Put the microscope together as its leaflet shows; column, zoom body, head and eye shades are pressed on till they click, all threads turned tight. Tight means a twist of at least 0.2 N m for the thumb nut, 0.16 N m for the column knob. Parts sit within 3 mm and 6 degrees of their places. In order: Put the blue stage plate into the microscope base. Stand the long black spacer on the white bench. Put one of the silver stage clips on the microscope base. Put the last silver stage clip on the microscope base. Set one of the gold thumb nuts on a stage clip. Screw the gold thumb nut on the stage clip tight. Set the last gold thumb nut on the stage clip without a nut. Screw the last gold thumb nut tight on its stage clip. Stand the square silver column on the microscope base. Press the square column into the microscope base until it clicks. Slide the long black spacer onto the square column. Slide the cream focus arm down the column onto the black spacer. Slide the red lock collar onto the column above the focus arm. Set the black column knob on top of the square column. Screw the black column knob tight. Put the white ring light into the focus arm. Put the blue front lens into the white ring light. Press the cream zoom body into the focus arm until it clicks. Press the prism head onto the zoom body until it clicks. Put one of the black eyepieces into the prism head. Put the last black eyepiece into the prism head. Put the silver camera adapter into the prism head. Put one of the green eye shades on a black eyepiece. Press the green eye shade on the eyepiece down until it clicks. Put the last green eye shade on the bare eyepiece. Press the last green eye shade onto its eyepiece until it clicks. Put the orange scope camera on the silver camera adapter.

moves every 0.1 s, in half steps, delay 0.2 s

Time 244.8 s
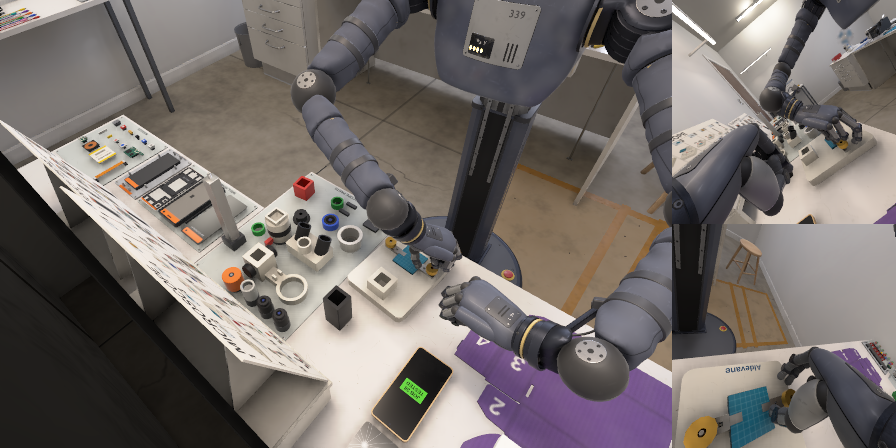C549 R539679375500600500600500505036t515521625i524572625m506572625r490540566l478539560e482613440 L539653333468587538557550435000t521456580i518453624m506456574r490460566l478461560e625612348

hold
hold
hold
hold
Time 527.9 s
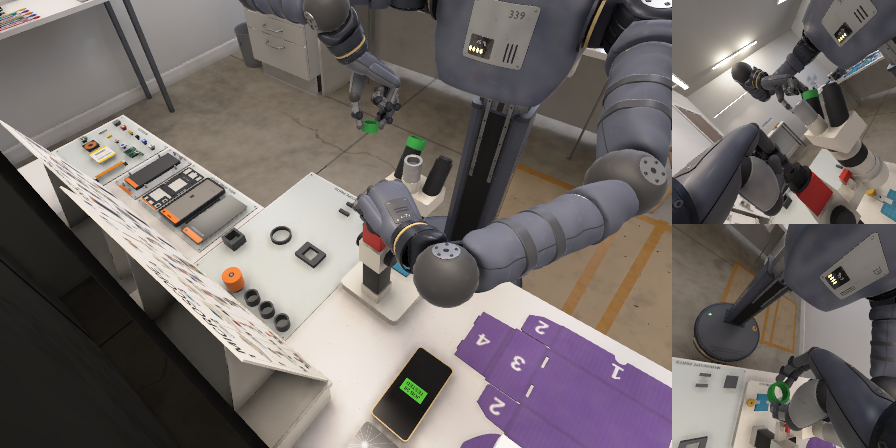C549 R511614413489594469593521530025t515526624i524566625m506566625r490543555l478542551e454576485 L509623360475582552521557421000t521456580i517452625m506456574r490460566l478461560e593601352

R583448437487530506500e529442410
R582452435489528507500
R581462432489526507500
R575488430490522506500
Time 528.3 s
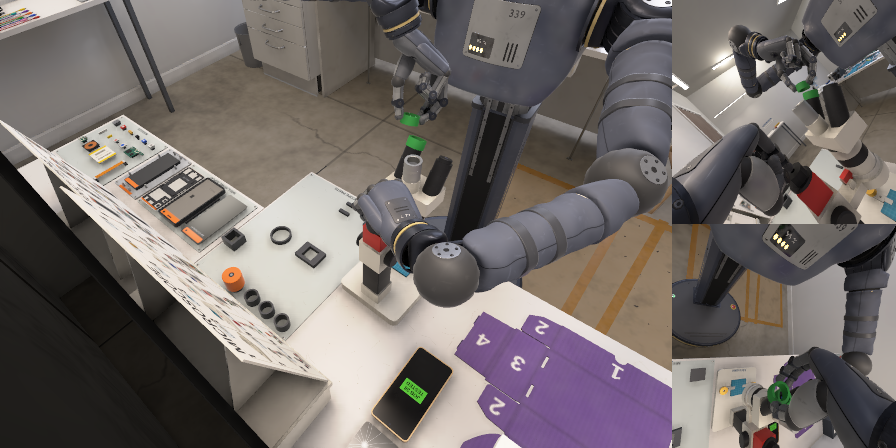C549 R528603400476590464596528506025t515526624i524566625m506566625r490543555l478542551e459565468 L509623360475582552521557421000t521456580i517452625m506456574r490460566l478461560e593601352

R560518433493518505500e548482422
R529540450495514504500
R500548472496508502500
R490536489
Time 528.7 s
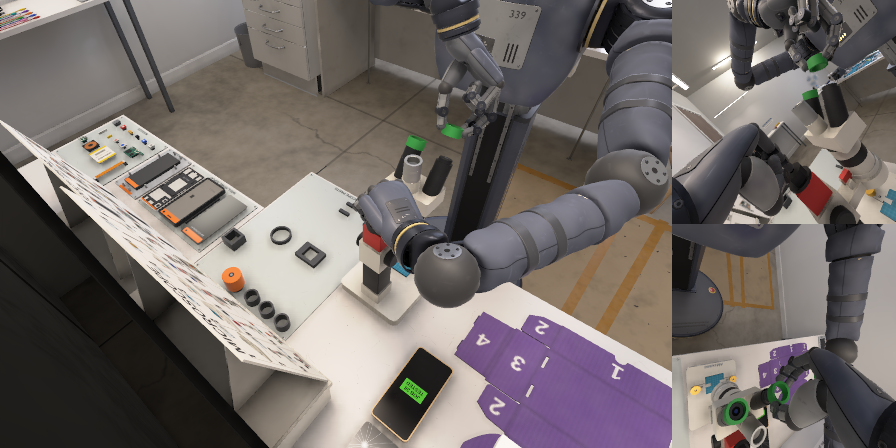C549 R542601385466587463594532489025t515526624i524566625m506566625r490543555l478542551e470555450 L509623360475582552521557421000t521456580i517452625m506456574r490460566l478461560e593601352

hold
hold
hold
R503502502
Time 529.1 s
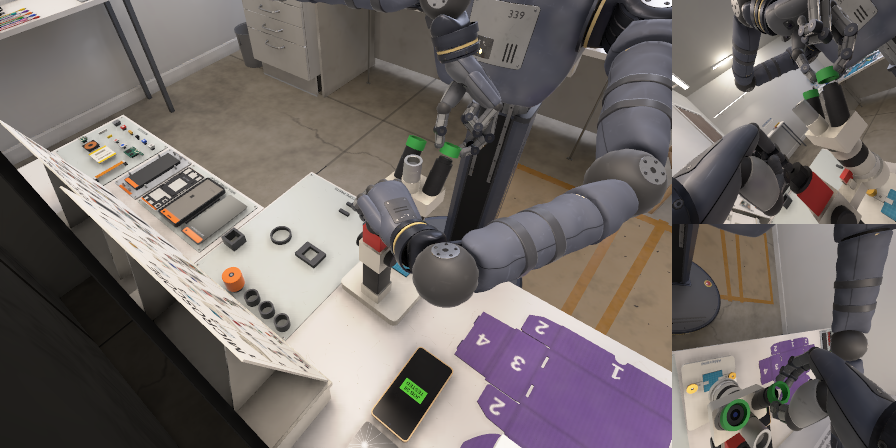C549 R540607383465586463594532487025t515526624i524566625m506566625r490543555l478542551e471558447 L509623360475582552521557421000t521456580i517452625m506456574r490460566l478461560e593601352

hold
hold
hold
hold
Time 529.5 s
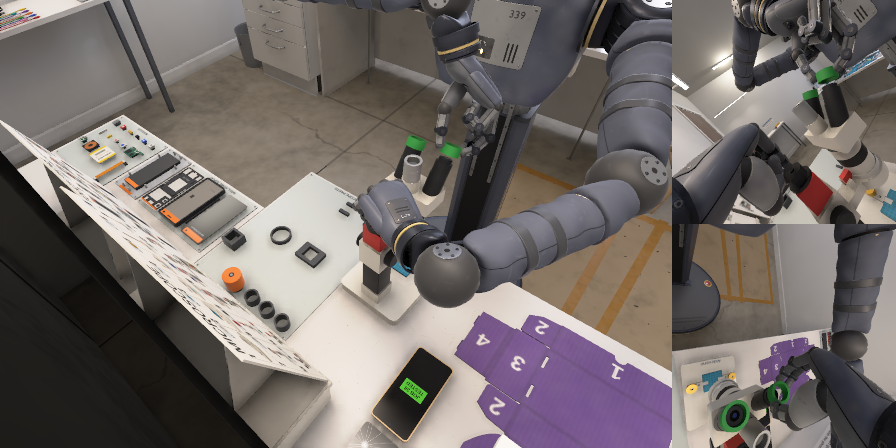C549 R541607383465586463594532487025t515526624i524566625m506566625r490543555l478542551e471558447 L509623360475582552521557421000t521456580i517452625m506456574r490460566l478461560e593601352

hold
hold
R499506502
R496510502
R496516500
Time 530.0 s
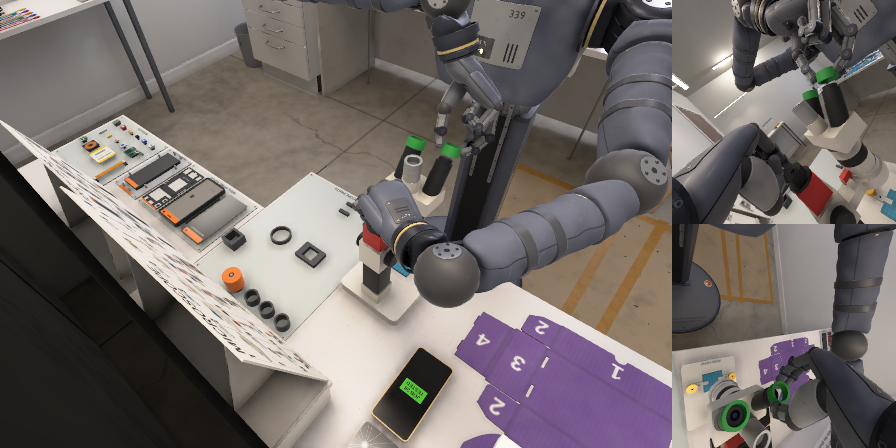C549 R541607383465586463594532487025t515526624i524566625m506566625r490543555l478542551e471558447 L509623360475582552521557421000t521456580i517452625m506456574r490460566l478461560e593601352

R495518497
R497514498
R500506500
hold
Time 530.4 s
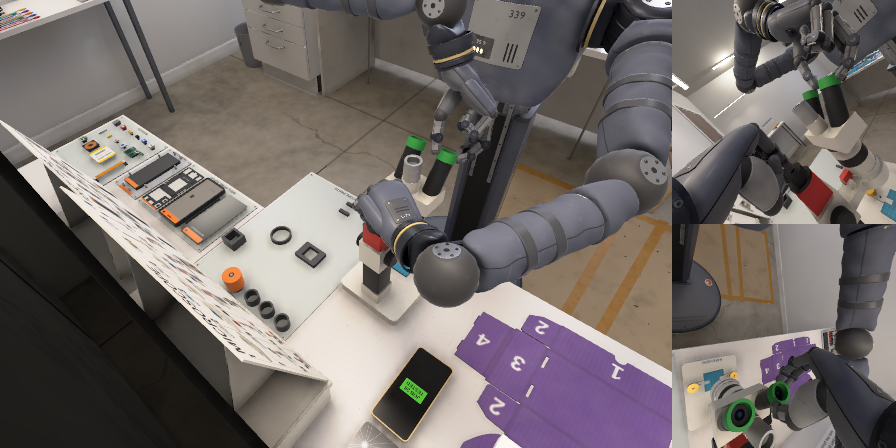C549 R539610382465586463594532487025t515526624i524566625m506566625r490543555l478542551e470560447 L509623360475582552521557421000t521456580i517452625m506456574r490460566l478461560e593601352

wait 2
R502502501t500509498i499495499m500496499
R502500501t500499500i500499500m500499500
Rt500499500i500502500m500501500
R502500504t500498500i500503500m500503500
R505492507t500497500i500504500m500504500
R510484511t500501500i500495500m500499500r500498511l501497509
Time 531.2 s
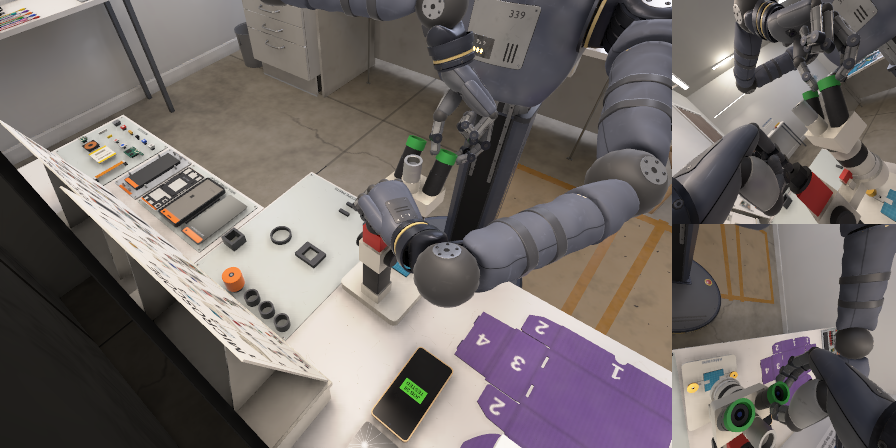C549 R539610382465586463594532487028t515524624i524567626m506567626r490543555l478542551e470560447 L509623360475582552521557421000t521456580i517452625m506456574r490460566l478461560e593601352

R511484509i500494500m500499500
R510492506t500501500i500494500m500499500
R508498502t501508499i499496499m500496499r500500502
R506502501t502524493i498490496m500488495r500500498l500500498
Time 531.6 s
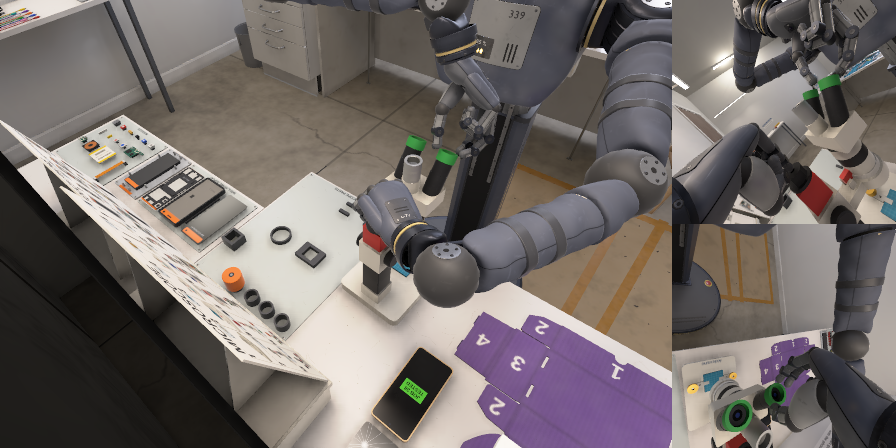C549 R540607383465586463594532487028t515524624i524565626m506568626r490540564l479539558e471558447 L509623360475582552521557421000t521456580i517452625m506456574r490460566l478461560e593601352

Rt500505500i500498500m500495500r501500500l501500500
Rt499499501m500498501r500500501
Rt500500501i500500501m500500501r500500499l501500500
Rt500498501i500499500m500498500r500500501l500500501
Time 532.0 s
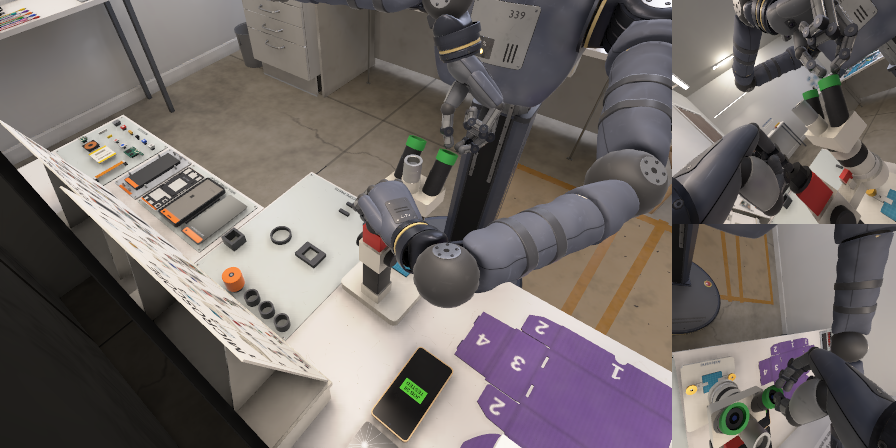C549 R541607383465586463594532487004t516539621i523557623m506560623r490540565l479539558e471558447 L509623360475582552521557421000t521456580i517452625m506456574r490460566l478461560e593601352

Rt500502501i500496500m500496500
Rt499501501m500497501r500500501
Rt500503501i500496501m500496501
R503502502499500502500t500504500i500496500m500496500
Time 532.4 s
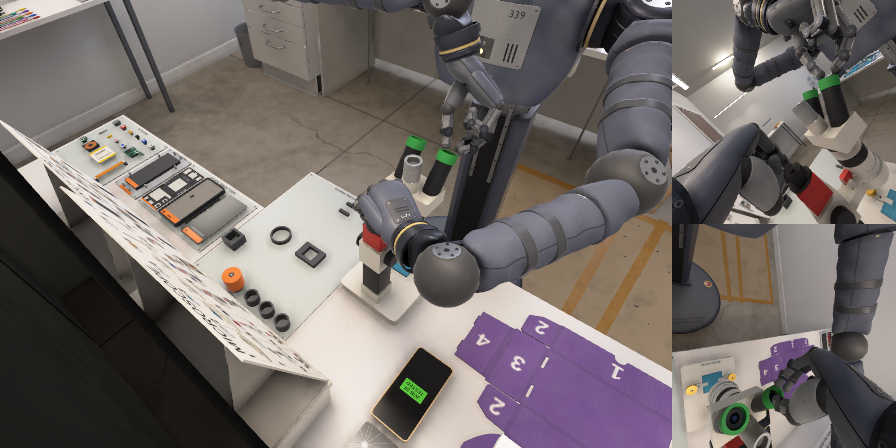C549 R541607383465586463594532487009t515534624i523558625m506559625r490540566l479539560e471558447 L509623360475582552521557421000t521456580i517452625m506456574r490460566l478461560e593601352

Rt500505500i500495500m500495500
Rt500505500i500496500m500495500
Rt500504499i500498499m500499499
Rt502518493i498490496m499491496r500500498l500500498
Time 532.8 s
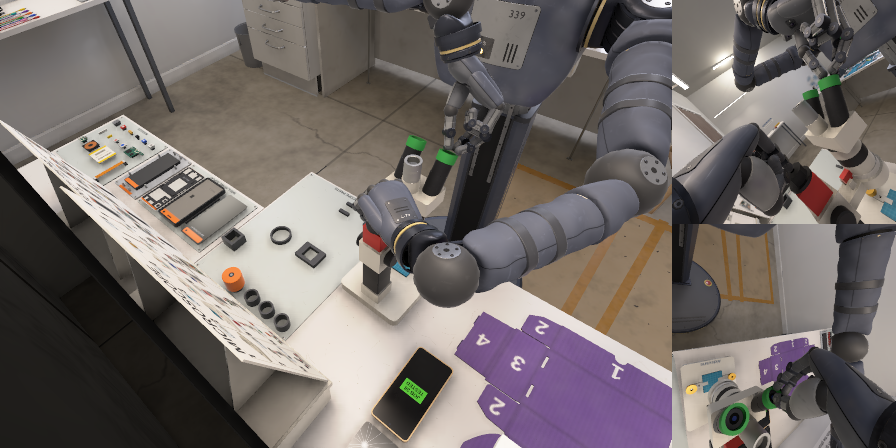C549 R541607383465586463593533487000t515539624i523553626m506554625r490540566l479539560e471558446 L509623360475582552521557421000t521456580i517452625m506456574r490460566l478461560e593601352

Rt504532483i496483492m498485491r500500497
Rt505534480i495482491m498483490r500500497l501500497
Rt504525487i497486493m499488493r500500497l501501497
Rt502516493i499490496m498493497r500500497
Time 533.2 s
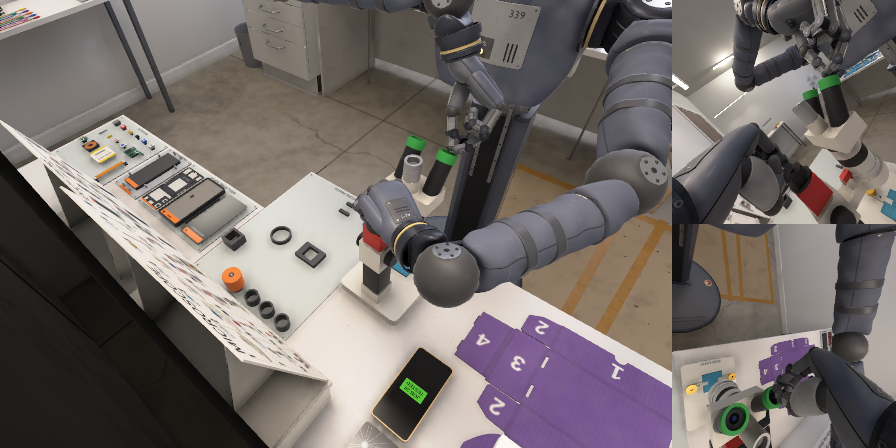C549 R541607383464586463593533487000t515545623i523550625m506550624r490540565l479539559e471558446 L509623360475582552521557421000t521456580i517452625m506456574r490460566l478461560e593601352

R501502503t501507497i498496498m499498499r500500497l501500498 L503510502
R499504502t499496501i498501501m501503502r500500497l500500498 L505518499
R497512498l500500498 L505524499
R494520494i500498500m500502501r500501498 L506528497
